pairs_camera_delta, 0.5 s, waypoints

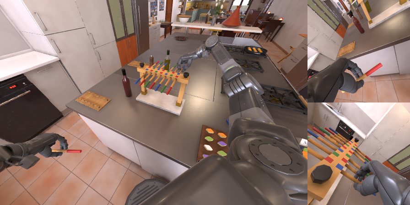R 193 -228 712, -18 63 75, -88 -44 16, 7, tips 15 35 124, 24 57 125, 6 57 125, -10 43 56, -22 42 51. L -404 209 447, 0 71 71, -4 71 -71, 7, tips 15 -36 124, 24 -58 125, 6 -58 125, -10 -43 55, -22 -42 51. Base. Head -28 45. Camera 605, 0 -71 -71

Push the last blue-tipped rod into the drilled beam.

R: position x=-3 y=+5 z=-6 rotation rx=+0.0 ry=+0.0 rz=+0.0 grip=-7 thumb thumb_x=+1 thumb_y=+13 thumb_z=-4 index index_x=-1 index_y=-6 index_z=-2 middle middle_x=+0 middle_y=-5 middle_z=-2 ring ring_x=+0 ring_y=+0 ring_z=+0 little little_x=+1 little_y=-1 little_z=+1 | L: position x=+0 y=+0 z=+0 grip=-7 thumb thumb_x=+2 thumb_y=-11 thumb_z=-3 index index_x=+0 index_y=+6 index_z=-2 middle middle_x=-1 middle_y=+6 middle_z=-3 ring ring_x=+0 ring_y=+1 ring_z=+1 little little_x=+0 little_y=+0 little_z=+0 | head pan=+0.1 tilt=+0.0
